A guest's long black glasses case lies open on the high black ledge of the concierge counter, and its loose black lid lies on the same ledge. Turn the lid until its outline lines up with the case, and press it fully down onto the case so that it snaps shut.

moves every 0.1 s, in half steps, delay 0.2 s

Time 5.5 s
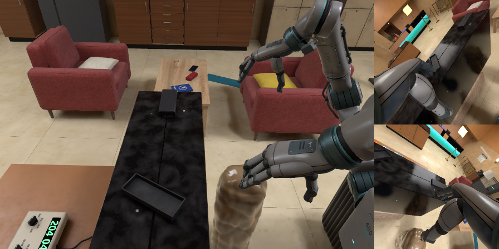C539 R551589410500600500409500541093t515490622i521603619m504605623r487605619l472601598e626606426 L541596325500600500591500458093t515510622i521397619m504395623r487394619l472398598e586600248

hold
R500494500 L500494500
R500480500e500482500 L500480500e500482500
R500464500e501464502 L500466500e500464500
R502456499e500456500 L500456500e500456500
R502454499e500456497 L502454499e501456502
R500460500e501460502 L500460500e499460498
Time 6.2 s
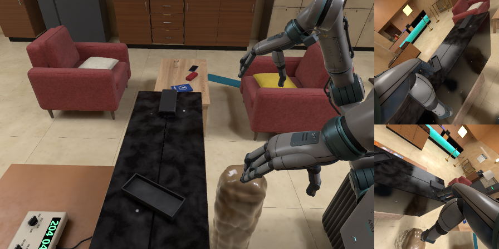C539 R551583410500600500409500541093t515490622i521603619m504605623r487605619l472601598e626600425 L540589325500600500591500458093t515510622i521397619m504395623r487394619l472398598e586594249

R498474501e502472506 L500474500e498470494
R498492501
hold
hold
hold
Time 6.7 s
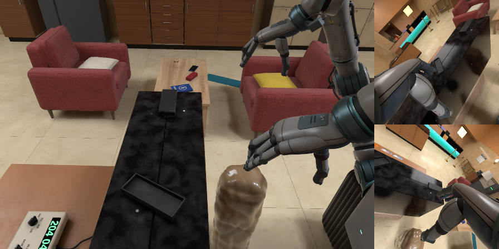C539 R551577410500600500409500541093t515490622i521603619m504605623r487605619l472601598e626594426 L541583325500600500591500458093t515510622i521397619m504395623r487394619l472398598e586587248

hold
R488508507503498500500 L516500498
R470518516504494502500 L533500494
R450530527507490502500 L548500490
R436538535508488504500 L557500488
R426544541511486504500e461540518 L551500490e519498482
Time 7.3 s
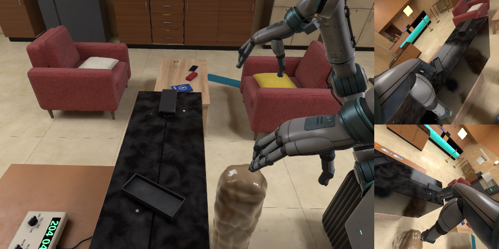C539 R546579413499600503408498538093t515490622i521603619m504605623r487605619l472601598e622596427 L545583324500600500591500458093t515510622i521397619m504395623r487394619l472398598e589587245

R421548545512484506500e460542517 L536500494e505502491
R416552546512484506500e462540513 L516500498e498502497
R416552546512484506500
R416550546512484506500
R418550545512484506500
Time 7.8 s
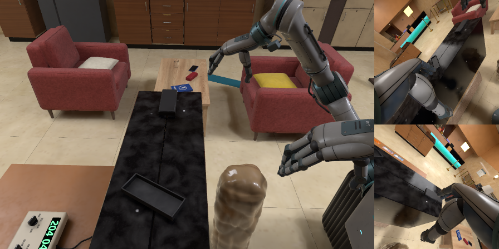C539 R525592425494599513403491524093t515490622i521603619m504605623r487605619l472602598e612606431 L555583322500600500591501458093t515510622i521397619m504395623r487394619l472398598e591587242

R420552543512484506500 L502500499
R420552543512486506500e464530493
R420556543511486507500e460530491
R421558542509488505500e462526484
R430554538508490504500e463520479
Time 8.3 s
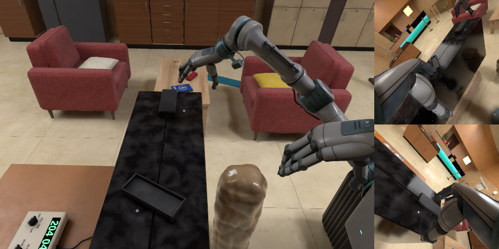C539 R502606437488597522401485509093t515490622i521603619m504605623r487605619l472602598e602614429 L555583322500600500591500458093t515510622i521397619m504395623r487394619l472398598e591587242

R439548533505492503500
R456536522505494503500
R471524515504496502500
R486510508
R496502501
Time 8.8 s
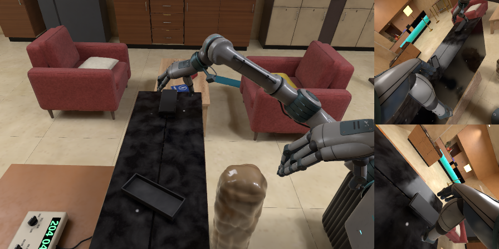C539 R486619446483595527401483500093t515490622i521603619m504605623r487605619l472602598e593617423 L555583322500600500591500458093t515510622i521397619m504395623r487394619l472398598e591587243

hold
hold
hold
hold
R497516505499500498500
R493532508497498492500
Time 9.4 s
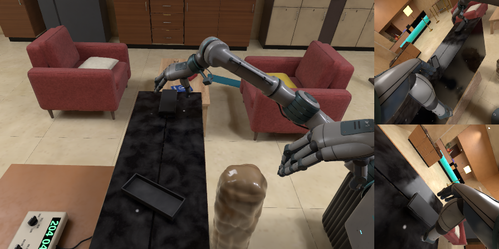C539 R485619447483595527402483499093t515490622i521603619m504605623r487605619l472602598e592617422 L555583322500600500591500458093t515510622i521397619m504395623r487394619l472398598e591587243

R494536505494498489500
R496532501494500489500
R497530500497500490500 L500500500
R499524498497500490500
R500514500
